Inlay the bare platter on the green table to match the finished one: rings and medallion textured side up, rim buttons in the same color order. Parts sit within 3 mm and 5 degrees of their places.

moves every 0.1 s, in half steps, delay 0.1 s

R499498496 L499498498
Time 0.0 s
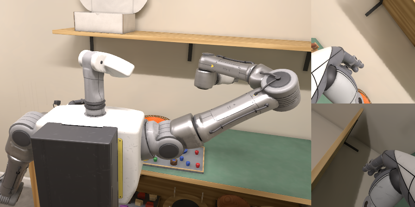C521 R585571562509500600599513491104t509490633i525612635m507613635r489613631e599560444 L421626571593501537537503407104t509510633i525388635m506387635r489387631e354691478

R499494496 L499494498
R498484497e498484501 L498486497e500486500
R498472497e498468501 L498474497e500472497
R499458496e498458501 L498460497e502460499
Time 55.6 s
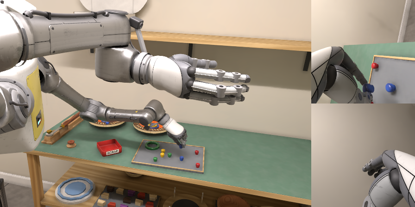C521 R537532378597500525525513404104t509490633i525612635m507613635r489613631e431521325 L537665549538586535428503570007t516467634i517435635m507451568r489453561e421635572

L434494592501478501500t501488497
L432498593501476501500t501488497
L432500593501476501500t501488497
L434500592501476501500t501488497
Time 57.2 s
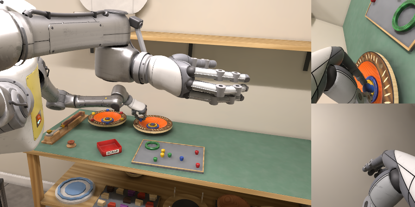C521 R537532379597500525525513404104t509490633i525612635m507613635r489613631e431521325 L483665624511585552402501518007t516467634i517435635m507451567r489453560e368629594

L464518549t501488497e476492502
L475524532t501488497
L486526514t501488497
L496520501t501488497
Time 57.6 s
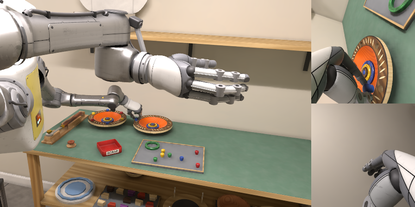C521 R537532379597500525525513404104t509490633i525612635m507613635r489613631e431521325 L476669633510585552402501518007t516467634i517435635m507451567r489453560e362627595

Lt501488497
Lt501488497
L499498499t501488497
Lt501488497
Lt501488497
Lt501488497
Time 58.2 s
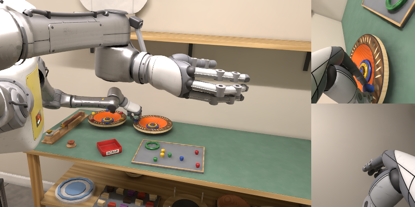C521 R537532379597500525525513404104t509490633i525612635m507613635r489613631e431521325 L476672633510585552402501518007t516467634i517435635m507451567r489453560e362628594

L500498497t501488496
Lt501488496
Lt501488497
Lt501488497
L499498499t501488497
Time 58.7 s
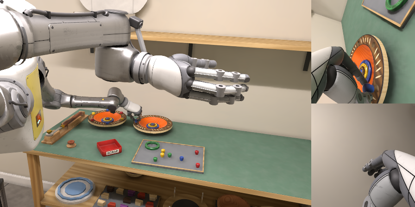C521 R537532379597500525525513404104t509490633i525612635m507613635r489613631e431521325 L476672633510585552402501518007t516467634i517435635m507451567r489453560e362628594

L499500499t501488497
L499504499t501488497
L499508499t501488497
L499510499t501488497
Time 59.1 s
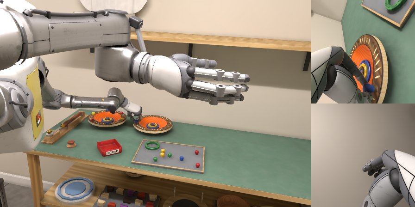C521 R537532379597500525525513404104t509490633i525612635m507613635r489613631e431521325 L476672633510585552402501518007t516467634i517435635m507451567r489453560e362629594

L499508499t501488497
L499506499t501488497
L499506499t501488497
L499506499t501488497
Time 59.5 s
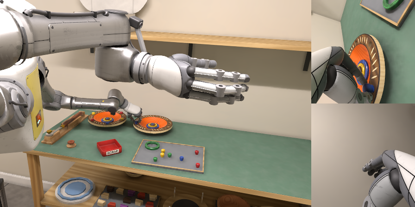C521 R537532379597500525525513404104t509490633i525612635m507613635r489613631e431521325 L477674633510585552402501518007t516467634i517435635m507451567r489453560e362630593

L499506499t501488497
L497506497t501488497
Lt501488497
Lt500488497
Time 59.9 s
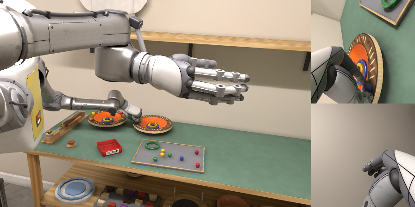C521 R537532379597500525525513404104t509490633i525612635m507613635r489613631e431521325 L477676633510585552402501518007t516467634i517435635m507451567r489453560e362630592

Lt500488497
Lt500488497
Lt500488497
Lt500494498i501506498
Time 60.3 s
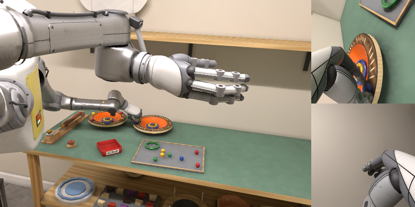C521 R537532379597500525525513404104t509490633i525612635m507613635r489613631e431521325 L477676633510585552402501518007t516467634i517435635m507451567r489453560e362630592

Lt500500499i500501500
Lt500501500i500499500
hold
Lt500501500i500499499
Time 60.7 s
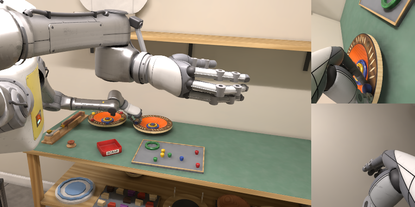C521 R537532379597500525525513404104t509490633i525612635m507613635r489613631e431521325 L477676633510585552402501518010t515469634i517434636m507451567r489453560e362630592

Lt500501500i500499500
Lt499505500i499495500m500500501
Lt499504500i499495500m500500502r500502505
Lt500501500m500502508r500503507
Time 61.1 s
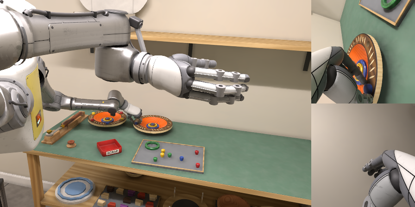C521 R537532379597500525525513404104t509490633i525612635m507613635r489613631e431521325 L477676633510585552402501518015t515472634i516430635m507451568r489453561e362630592

Li500498500m500501505r500503507
Lm500501507r500501505
Lm500500505r500500504
Lm500500506
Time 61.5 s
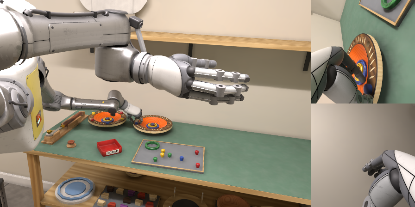C521 R537532379597500525525513404104t509490633i525612635m507613635r489613631e431521325 L477676633510585552402501518015t515472634i516427635m507453576r489457569e362630592

Lm500500502
Lm500500502
L497488500t500502500i500499500
L497470500
L510460490500502500500t500502500i500498500
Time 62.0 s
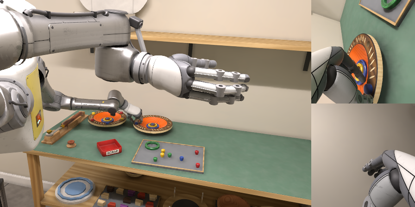C521 R537532379597500525525513404104t509490633i525612635m507613635r489613631e431521325 L476675633510585552402501518015t515472634i516427635m507454580r489457571e362630593

L532464473500504500500
L554474455500508500500t500501500
L570484439500512500500
L578490434499516499500
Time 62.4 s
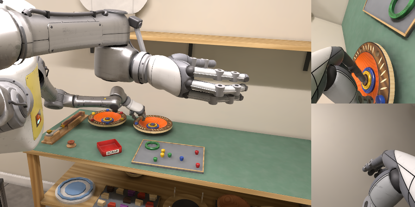C521 R536532379597500525525513404104t509490633i525612635m507613635r489613631e431521325 L483668628512585552402501521018t515474634i516425635m507453580r489457571e367629594

L580494432499518499500
L579496432499520499500
L578496431500524497500
L579498429500524497500
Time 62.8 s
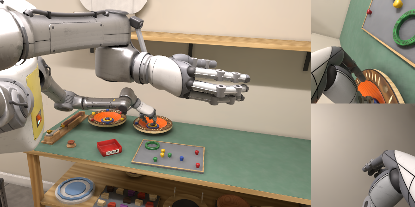C521 R537532378597500525525513404104t509490633i525612635m507613635r489613631e431521325 L500667614518585550406501533019t514474634i516425635m507453580r489457571e381630593

L580498432499524499500
L580498432499526499500
L580496432500526497500
L580498432500524497500
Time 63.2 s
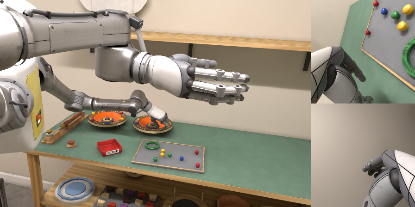C521 R537532378597500525525513404104t509490633i525612635m507613635r489613631e431521325 L518667599527585546413502549019t514474634i516425635m507453580r489456571e396629591

L580498432499524499500
L579496432499524499500
L578496434499522499500e581488465
L577500432497518497500
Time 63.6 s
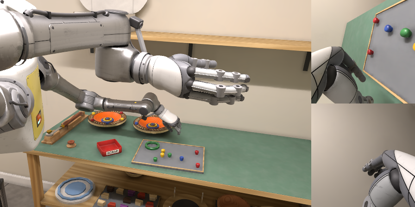C521 R537532378597500525525513404104t509490633i525612635m507613635r489613631e431521325 L536667585536584540423502564019t514474634i516425635m507453580r489456571e413627586

L574502435499516499500
L568504441500512497500
L563506447
L553512454499502499500
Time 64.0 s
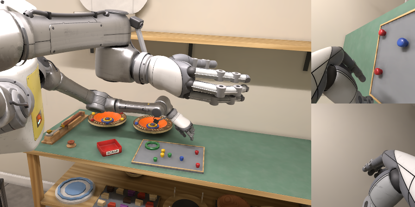C521 R537532378597500525525513404104t509490633i525612635m507613635r489613631e431521325 L552668571541584535431503572019t514474634i516425635m507453580r489456571e429624577

L542518463
L526526476
L511528489501500499500
L501522499
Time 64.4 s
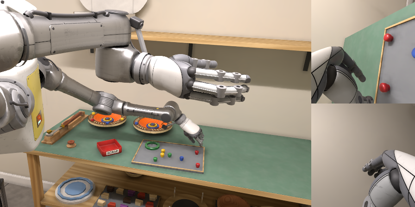C521 R537532378597500525525513404104t509490633i525612635m507613635r489613631e431521325 L562672563541584534432504573019t514474634i516425635m507453580r489456571e439623568

L496510501
L496502501
hold
hold
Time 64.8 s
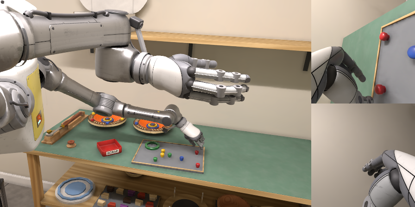C521 R537532378597500525525513404104t509490633i525612635m507613635r489613631e431521325 L563675562542584535432503573019t514474634i516425635m507453580r489457571e439624566

hold
hold
L494498503
hold
hold
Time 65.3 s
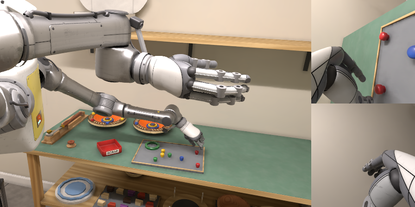C521 R537532378597500525525513404104t509490633i525612635m507613635r489613631e431521325 L563676562542584535432503573019t514474634i516425635m507453580r489457571e439624566

hold
L499516501
L499532501
L497536500
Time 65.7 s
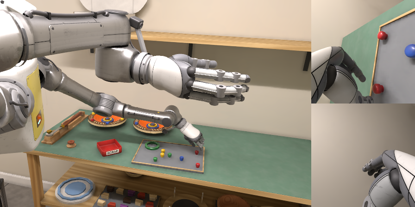C521 R537532378597500525525513404104t509490633i525612635m507613635r489613631e431521325 L563678562541584535432503573019t514474634i516425635m507453580r489456571e439624566

L497528500
L497514500
L496502501
L496498501
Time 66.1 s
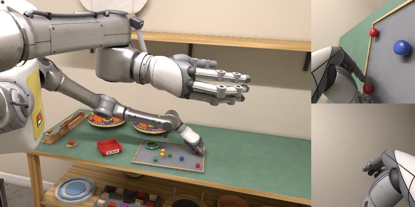C521 R537532378597500525525513404104t509490633i525612635m507613635r489613631e431521325 L563683562542584535432503573019t514474634i516425635m507453580r489456571e440625563

Lt501496500i500503500
Lt501495500i500505500
Lt501495500i500505500
Lt501496500i500505500
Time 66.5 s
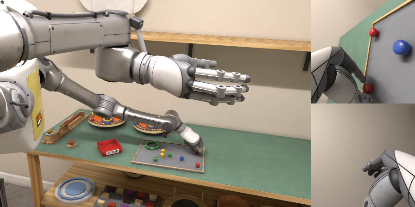C521 R537532378597500525525513404104t509490633i525612635m507613635r489613631e431521325 L563683563542584535432503573013t515470634i517428636m507453580r489456571e440625563

Lt501496500i500505500
Li500505500
Lt501496500i501506500
Lt500497499i500504499
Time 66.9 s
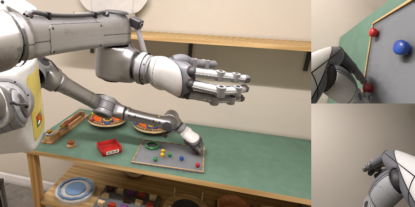C521 R537532378597500525525513404104t509490633i525612635m507613635r489613631e431521325 L563683562542584535432503573008t516467634i517433636m507453580r489456571e440625563

Lt500493498i501508497m500500497r500500498
Lt501489497i502511496r500500497
Lt501488497m500500496r500500497
Lt501487497m500500497r500500497
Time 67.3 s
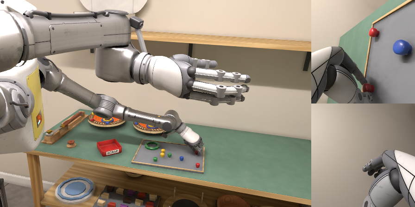C521 R537532378597500525525513404104t509490633i525612635m507613635r489613631e431521325 L563683563542584535432503573007t516467634i517435635m507453578r489456569e440625563

Lt501488497m500500497r500500497
Lt501488497i501511497m500500497r500500497
hold
L497486500t501488497m500500497r500499497
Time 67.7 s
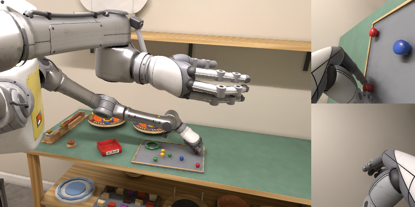C521 R537532378597500525525513404104t509490633i525612635m507613635r489613631e431521325 L563683563542584535432503573006t516466634i517434636m507453574r489456565e440625563

L497468500t501489496m500500497r500499497
L490446507500498500500t501489496m500500497r500499497
L482430519500496500500t501489497m500500497r500499498
L467430540500492500500
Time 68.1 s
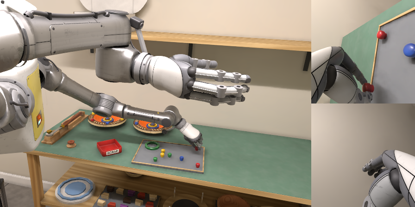C521 R537532378597500525525513404104t509490633i525612635m507613635r489613631e431521325 L562675563541584535431503572006t516466634i517434636m507453570r489455561e439624566

L447444563499488499500t501489497m500499498r500498499
L433462580499486499500
L426480587500482500500
L424490590500480500500
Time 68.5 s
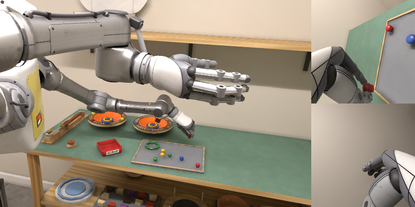C521 R537532378597500525525513404104t509490633i525612635m507613635r489613631e431521325 L551665577539584539425504566007t516466634i517434636m507452568r489453560e428624577

L424496590500478500500
L427500590500478500500
L427500590500476500500t501489497m500499500
L425500589500476500500t501489497
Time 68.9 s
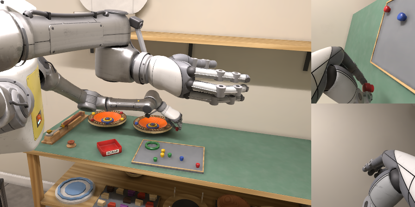C521 R537532378597500525525513404104t509490633i525612635m507613635r489613631e431521325 L535664596533584544416505553007t516466634i517434636m507452568r489453560e413627586

L426500587501476499500t501489497
L426498587501476499500t501489497
L426498587501476499500t501489497
L426498587501476499500t501489497
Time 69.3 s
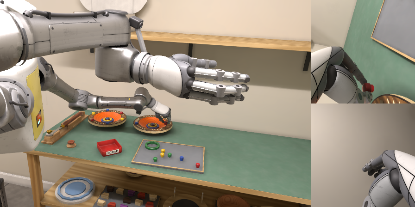C521 R537532379597500525525513404104t509490633i525612635m507613635r489613631e431521325 L520664615525583549408505538007t516466634i517434636m507451568r489453560e400628591

L427500590500476500500t501489497
L426500587500478500500t501489497
L426500587501480499500t501489497
L428500586501484499500t501489497
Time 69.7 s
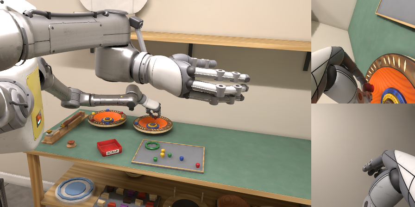C521 R537532379597500525525513404104t509490633i525612635m507613635r489613631e431521325 L504664633517583552403506522007t516466634i517434636m507451568r489453560e388627595

L429500585500486500500t501489497i502512496e461488512
L435502579500490500500t501489497
L442508569t501489497
L450512557503498500500t501489497
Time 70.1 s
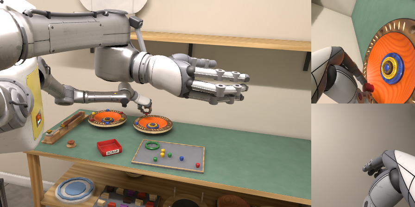C521 R537532379597500525525513404104t509490633i525612635m507613635r489613631e431521325 L490665651513583554401507514007t516466634i517434636m507451568r489453560e378624598

L458516546t501489497
L469522532t501489497
L486526514t501489497
L496520501t501489497
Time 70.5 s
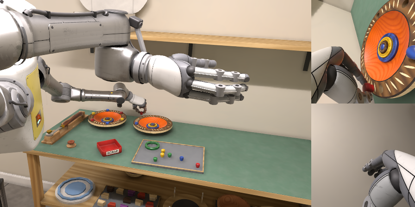C521 R536532379597500525525513404104t509490633i525612635m507613635r489613631e431521325 L482670660513583554401507514007t516466634i517434636m507451568r489453560e373621600

L499510499t501489497
Lt501489497
Lt501489497
Lt501489497
Lt501489497
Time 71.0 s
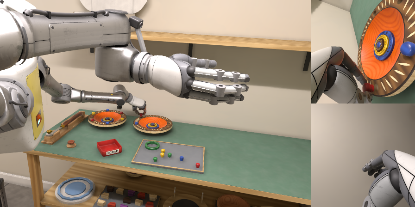C521 R537532379597500525525513404104t509490633i525612635m507613635r489613631e431521325 L482672660513583555401507513007t516466634i517434636m507451568r489453560e373622599

Lt501489497
L501496496t501489497
Lt501489497
Lt501489497
Lt501489497
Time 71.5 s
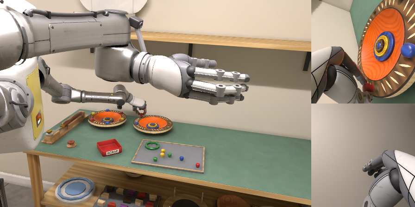C521 R537532379597500525525513404104t509490633i525612635m507613635r489613631e431521325 L483672660513583554401507513007t516466634i517434636m507451568r489453560e374622599

Lt501489497
L499498499t501489497
L499504499t501489497
L497508497t501489497
L497508497t501489497
L497508500t501489497
L497506500t501489497
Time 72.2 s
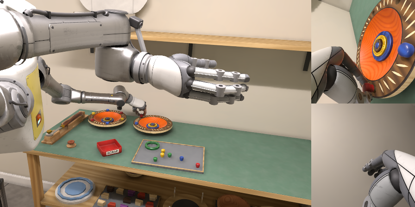C521 R537532379597500525525513404104t509490633i525612635m507613635r489613631e431521325 L483673660513583554401507513007t516466634i517434636m507451568r489453560e374623599

L499506499t501489497
L499504499t501489497
L499504499t501489497
Lt501489497
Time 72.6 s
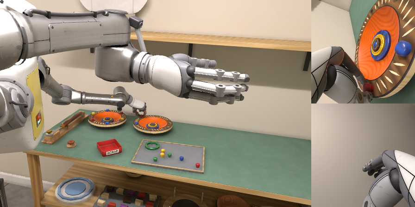C521 R537532379597500525525513404104t509490633i525612635m507613635r489613631e431521325 L483675660513583555401507513007t516466634i517434636m507451568r489453560e374624598

Lt501489497
Lt501489497
Lt501489497
Lt500492498i501509498
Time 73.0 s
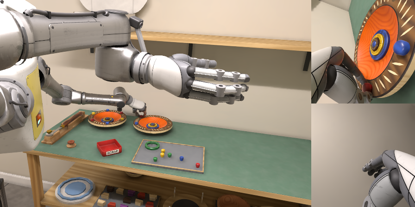C521 R537532379597500525525513404104t509490633i525612635m507613635r489613631e431521325 L483675660513583554401507513007t516466634i517434636m507451568r489453560e374624598

Lt500497499i500503499
Lt500501500i500500499
Li500499500
Lt500501500
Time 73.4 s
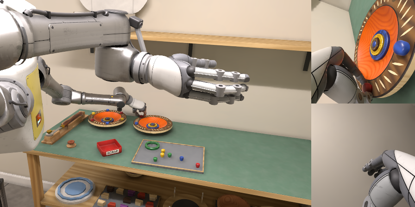C521 R537532379597500525525513404104t509490633i525612635m507613635r489613631e431521325 L483675660513583555401507513009t516467634i517433636m507451568r489453560e374624598

Li500499500
Lt500503500i500498500
Lt500504500i500495500m500501503r500501503
Li500496500m500501504r500503506
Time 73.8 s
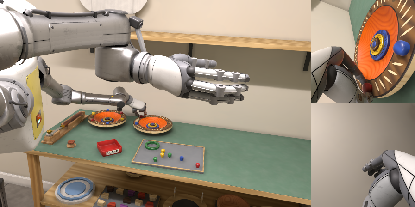C521 R537532379597500525525513404104t509490633i525612635m507613635r489613631e431521325 L483675660513583554401507513011t515469634i517431636m507451568r489453560e374624598

Lt500501500m499501508r500503507
Lm499500505r500502507
Lm500499504
Lm500500502r500500503
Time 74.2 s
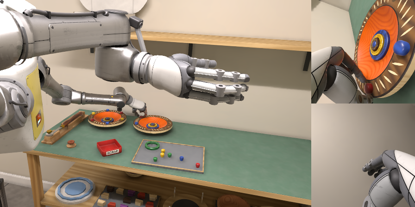C521 R537532379597500525525513404104t509490633i525612635m507613635r489613631e431521325 L483675660513583554401507513015t515471634i517427636m507452575r489457568e374624598

Lm500500502
Lm500500502
L499496499t500502500i500499500m500500502
L499480499m500500502
L500464494
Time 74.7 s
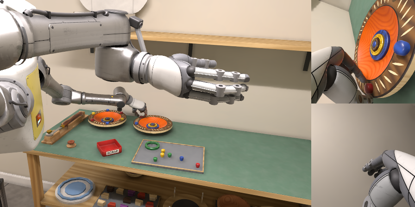C521 R537532379597500525525513404104t509490633i525612635m507613635r489613631e431521325 L483675660513583554401507513016t515472634i517426636m507452578r489457571e374624598

L507460470499502501500t500502500i500498500m500501502
L513466443499506501500
L523478419499510501500
L527490403499516501500i499500500
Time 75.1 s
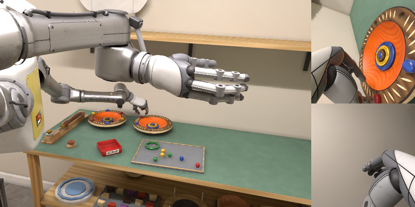C521 R537532379597500525525513404104t509490633i525612635m507613635r489613631e431521325 L485668652514583554402506516019t515474634i517424636m507453580r489457571e372622599

L529496398499520501500
L531496396497522503500
L531496396496522501500
L529498395496524501500
